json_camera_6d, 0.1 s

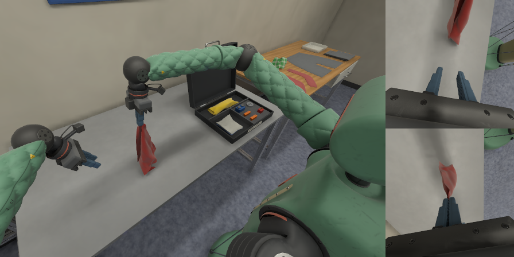R -210 -25 684, -15 78 61, 64 55 -54, 2. L -370 124 648, 33 44 83, 64 55 -54, 31. Base. Camera 772, 4 -72 -69
{"right": {"position": [-0.210, -0.025, 0.684], "rotation": [0.758, -0.309, 0.574, 0.636, 0.549, -0.543], "gripper": 0.002}, "left": {"position": [-0.370, 0.124, 0.648], "rotation": [0.698, -0.709, 0.101, 0.636, 0.549, -0.542], "gripper": 0.031}, "base": [0.000, 0.000, 0.000]}

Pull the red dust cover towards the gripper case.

{"right": {"position": [-0.210, -0.025, 0.684], "rotation": [0.757, -0.310, 0.575, 0.636, 0.548, -0.543], "gripper": 0.001}, "left": {"position": [-0.359, 0.141, 0.681], "rotation": [0.643, -0.765, -0.022, 0.635, 0.550, -0.543], "gripper": 0.034}, "base": [0.000, 0.000, 0.000]}
